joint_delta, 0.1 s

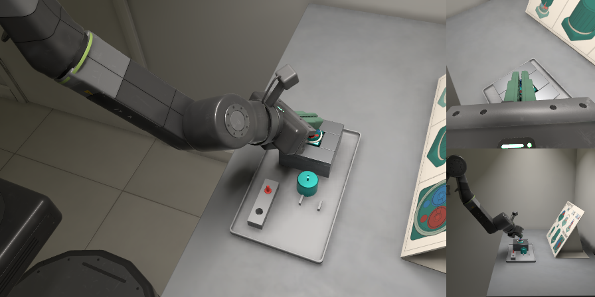R joints 62 48 95 -64 -28 -138, 429 -561 87, 70 -42 -58, -52 -85 0, 4. Torso joints 454. Camera -68 -671 671, 53 32 -79, 40 -91 -10

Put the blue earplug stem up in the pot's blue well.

R500500500498501502514
